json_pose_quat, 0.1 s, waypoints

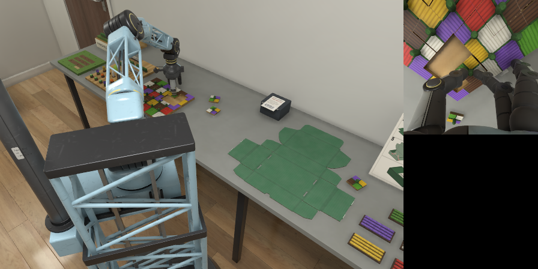R 878 -242 41, -1 0 -100, 98 -21 -1, 9, tips 0 -18 176, 30 95 176, 0 15 178, -30 95 176. Base. Camera -589 -61 999, 73 -17 -66, -24 -97 -2
{"arm": {"position": [0.878, -0.242, 0.041], "rotation": [0.003, -0.779, -0.627, 0.004], "gripper": 0.009, "thumb": [0.000, -0.018, 0.176], "index": [0.030, 0.095, 0.176], "middle": [0.000, 0.015, 0.178], "ring": [-0.030, 0.095, 0.176]}, "base": [0.000, 0.000, 0.000]}

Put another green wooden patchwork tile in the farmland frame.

{"arm": {"position": [0.881, -0.243, 0.038], "rotation": [0.004, -0.780, -0.626, 0.001], "gripper": 0.000, "thumb": [0.000, -0.010, 0.173], "index": [0.030, 0.096, 0.176], "middle": [0.000, 0.003, 0.173]}}
